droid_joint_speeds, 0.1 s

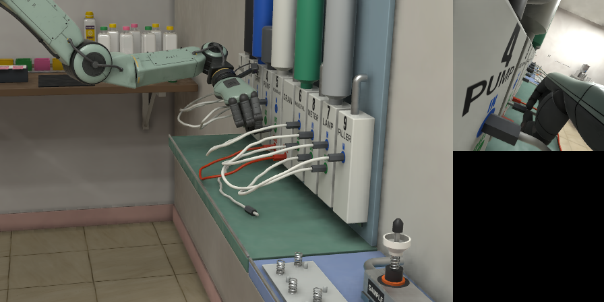R joints -14 36 58 -60 -96 106, 736 -54 106, 24 -37 -90, -10 -93 35, 0, tips 22 39 128, 26 59 130, 8 53 78, -13 51 70. Torso joints 690. Camera 159 -1747 552, 27 93 -26, 96 -28 2

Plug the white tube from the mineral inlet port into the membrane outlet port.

[-0.01, -0.04, 0.07, -0.02, 0.18, -0.03, 1.00, 0.000, 0.000, 0.000, 0.000, 0.000, 0.000, 0.000, 0.000, 0.000, 0.000, 0.000, 0.000, 0.001]
